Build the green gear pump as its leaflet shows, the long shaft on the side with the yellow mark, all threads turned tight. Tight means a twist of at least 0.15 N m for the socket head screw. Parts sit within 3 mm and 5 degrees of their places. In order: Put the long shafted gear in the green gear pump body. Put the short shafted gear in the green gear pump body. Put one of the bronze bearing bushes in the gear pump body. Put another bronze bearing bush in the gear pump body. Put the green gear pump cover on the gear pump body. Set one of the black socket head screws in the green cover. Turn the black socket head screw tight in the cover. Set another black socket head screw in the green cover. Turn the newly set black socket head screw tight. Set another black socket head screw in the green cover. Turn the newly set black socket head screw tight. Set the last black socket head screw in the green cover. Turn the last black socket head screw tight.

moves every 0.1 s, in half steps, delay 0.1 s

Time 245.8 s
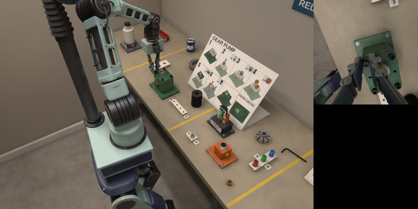C546 R485707521500600500588500548019e439593459

R497500497500474500500
R496500496500426500500
R496500496500394500500
R497500494500382500500
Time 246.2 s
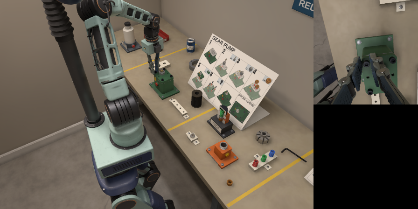C546 R484707520500600500572500569019e442592458

R498500493500382500500e531484485
R498500493500382500500
R500500494500382500500
R503500494500384500500
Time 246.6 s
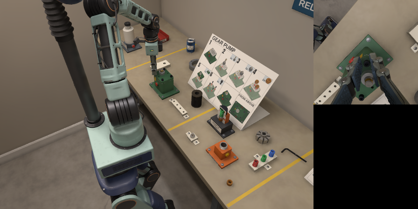C546 R484707519501600500480500598019e451587453

R503500494500408500481
R501500499500458500500
R500500500499490501500
hold
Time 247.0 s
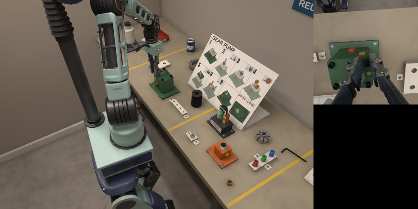C546 R484707518501600500434500575012e455586452

hold
hold
R500500500500528500500e486502503
R497500503500574500500
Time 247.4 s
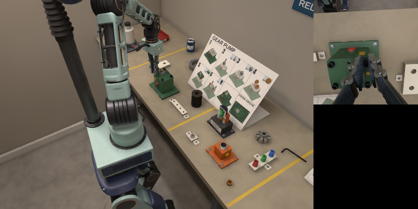C546 R484707518500600500433500575011e455586452

R499500504500606500500
R500500506500618500500
R500500506500618500500e463516515
R502500507500618500500
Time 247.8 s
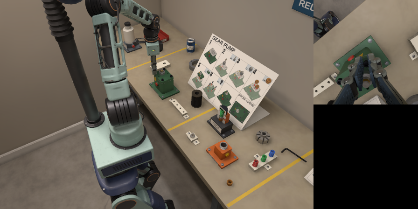C546 R484707519500600500509500600011e447589455

R503500506499616499500
R504500504499616499500
R504500504500592500510
R501500501500544500507
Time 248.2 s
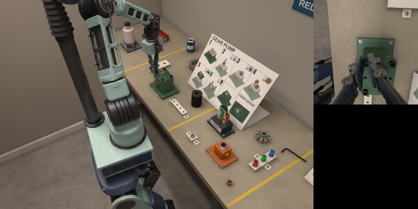C546 R484707520500600500576500564011e441592458

hold
hold
R500500500500472497500
R497500497501426499500e514490491
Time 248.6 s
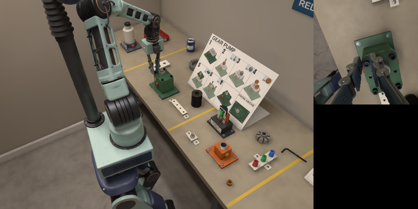C546 R485707520500600500586500551019e440593458

R496500496500394500500
R497500494500384500500
R498500493500382500500
R500500492500380500500
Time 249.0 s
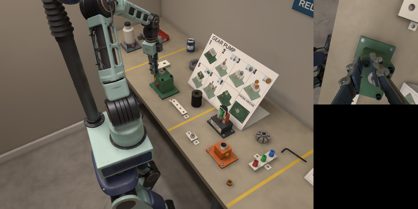C546 R484707520500600500536500593019e445590456

R501500493500382500500
R503500494500384500500e530490490
R501498496500408500481
R501500499500454500500
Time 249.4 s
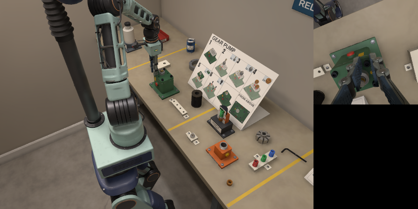C546 R484707518500600500450500587019e453587453

hold
hold
hold
hold
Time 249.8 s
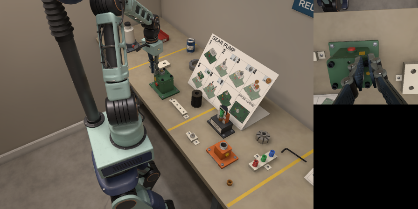C546 R484707518500600500433500574011e454586452

R500500500499528501500
R497500503499576501500
R499500504500606500500
R499500504500616500500e462514513
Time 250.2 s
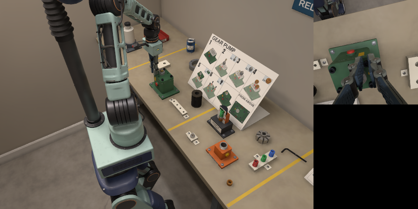C546 R484707518500600500465500594011e451587454

R500500506500618500500
R502500507499616499500
R503500506499618499500
R504500504499618499500
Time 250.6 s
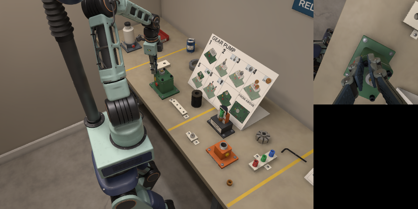C546 R484707520500600500552500586011e443591457

R504500504500590500510
R501500501500544500507
hold
hold
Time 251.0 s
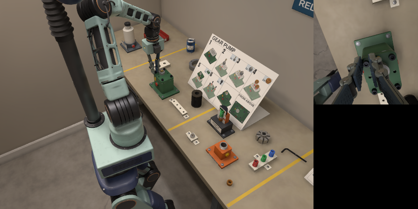C546 R485707520499600500588500548019e440593459

R500500500499472499500e500498500
R497500497500426500500
R496500496500392500500
R497500494501382499500
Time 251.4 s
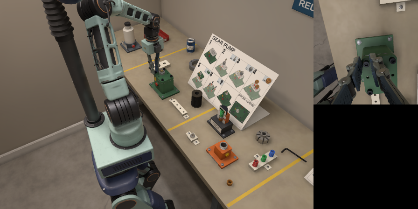C546 R484707520500600500572501569018e442592458

R498500493500382500500e531484483
R500500492500382500500
R501500493501384501500
R503500494500382500500
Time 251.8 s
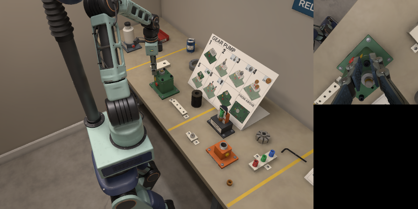C546 R484707519501600500492500600018e449588454

R503500497500410500481
R501500499500458500500
hold
hold
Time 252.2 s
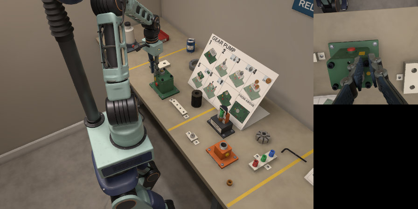C546 R484707518500600500433500575012e455586452

hold
hold
R500500500499526501500e486504506
R497500503499574501500
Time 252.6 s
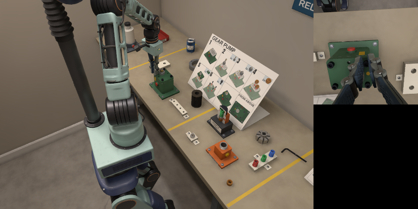C546 R484707518500600500436500577012e454587453

R497500503500608500500
R497500506500618500500
R500500506499616499500
R500500506499618499500e461518517
